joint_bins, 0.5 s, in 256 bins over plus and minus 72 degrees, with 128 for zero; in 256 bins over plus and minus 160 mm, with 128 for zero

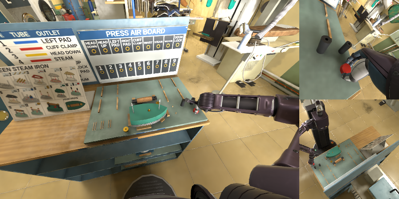R joints 104 68 -129 117 -138 69 -75, 466 -334 34, 0 0 -100, 77 -64 0, 26, tips 12 18 105, 20 57 106, 5 57 105, -8 33 55, -18 33 50. Torso joints 732. Base. Head -6 47. Camera 130 -12 523, 68 -7 -73, -10 -99 0

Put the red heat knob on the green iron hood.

133 130 130 131 133 132 123 29 129 131 127 128 126 127 128 126 127 128 128 126 128 128 126 128 128 128 128 128 128
